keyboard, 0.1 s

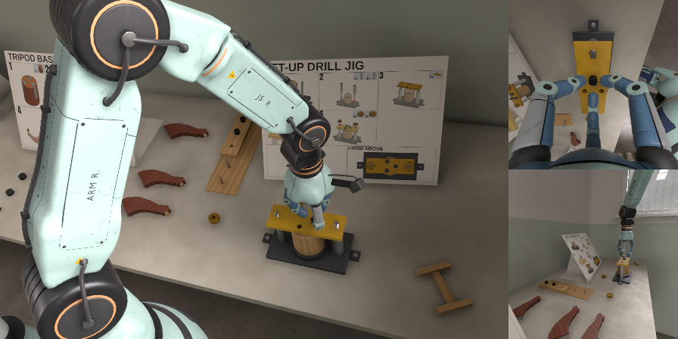R -10 762 520, 1 100 0, -75 1 -66, 25, tips 0 -21 146, 18 10 147, -18 10 147. Base. Camera 904, -13 75 65, 99 17 0

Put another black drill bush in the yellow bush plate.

> a3 r14 w5 q1
